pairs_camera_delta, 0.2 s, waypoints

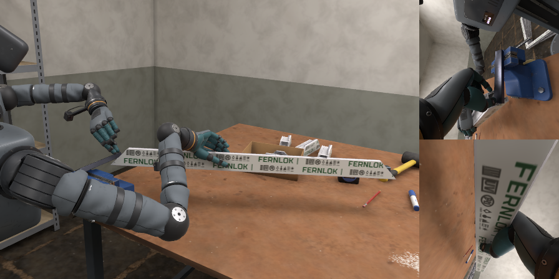R 40 64 1071, 84 50 21, -6 -29 95, 38, tips 14 16 124, 18 68 125, 4 69 126, -11 66 120, -28 65 110. L -290 30 1062, 55 83 13, -2 -15 99, 7, tips 15 -31 125, 16 -62 125, 6 -44 74, -10 -40 66, -22 -39 60. Camera 526, 4 -95 -30

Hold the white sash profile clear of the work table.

R: position x=-3 y=+1 z=-14 rotation rx=-0.2 ry=+0.5 rz=-0.2 grip=-15 thumb thumb_x=+2 thumb_y=+44 thumb_z=-15 index index_x=+2 index_y=-25 index_z=-8 middle middle_x=+1 middle_y=-16 middle_z=-7 ring ring_x=+1 ring_y=-7 ring_z=-2 little little_x=+0 little_y=+0 little_z=+0 | L: position x=-3 y=+3 z=-12 rotation rx=-0.1 ry=+0.1 rz=+0.0 grip=-2 thumb thumb_x=+1 thumb_y=-2 thumb_z=-1 index index_x=+0 index_y=-1 index_z=+0 middle middle_x=+0 middle_y=+0 middle_z=+0 ring ring_x=+0 ring_y=+0 ring_z=-1 little little_x=+1 little_y=+0 little_z=+0
